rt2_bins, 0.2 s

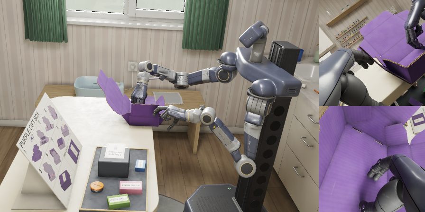R 540 -175 857, 1 0 -100, 40 92 0, 50, tips 15 14 125, 23 78 125, 7 80 125, -10 40 66, -21 39 60. L 473 63 909, 58 -31 -75, -66 36 -66, 85, tips 15 3 125, 24 -97 125, 7 -96 125, -10 -40 66, -22 -40 59. Base. Camera 864 1623 1747, -21 -88 -43, -98 20 7

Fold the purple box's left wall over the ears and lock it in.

0 128 128 128 128 128 128 163 128 128 128 128 128 128 128 128 128 128 128 128 128 128 128 125 118 132 125 132 151 29 128 128 128 128 128 128 128 128 128 128 128 128 128 128 128 128 128 128
